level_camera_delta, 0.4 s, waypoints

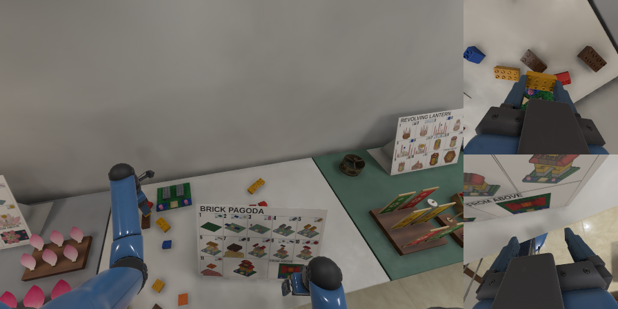R 221 773 122, 0 100 0, 100 0 -3, 94. L -373 770 418, 0 100 0, -71 0 71, 56. Base. Camera 852, 0 73 68, 100 0 0

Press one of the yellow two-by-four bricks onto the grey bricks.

R500500500 L549497583501551499490 B500500500
